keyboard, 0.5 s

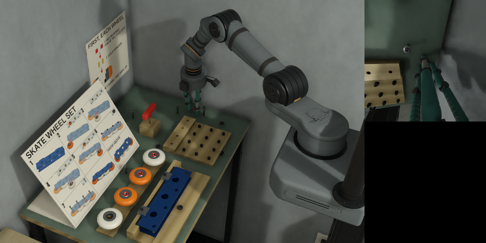R 64 1288 1562, 4 99 10, -39 -7 92, 30. Base. Camera 1304, 1 66 75, 100 -1 0

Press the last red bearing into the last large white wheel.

> r1 x30
